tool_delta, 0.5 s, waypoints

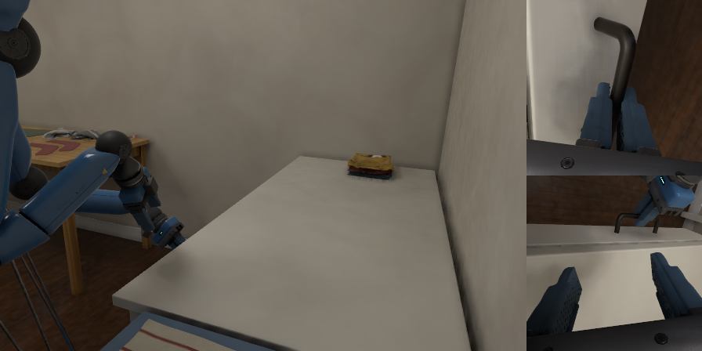R -281 371 897, 18 88 45, -2 -45 89, 71. L -224 578 1072, 72 63 -28, -59 78 23, 12. Base. Camera 1287, 1 28 96, 100 -2 0

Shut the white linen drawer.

R499499500500500500500 L500486514501501502488 B500500500
